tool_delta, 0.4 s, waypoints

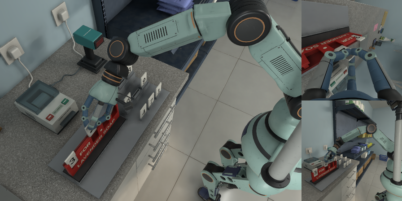R -176 674 375, -42 64 -64, -72 -67 -20, 0, tips 0 -8 145, 6 1 145, -9 5 147. Base. Camera 831, 2 82 57, 100 -2 0

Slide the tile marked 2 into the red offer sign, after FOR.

R496492504496502500518t500518488i476489480m527484479
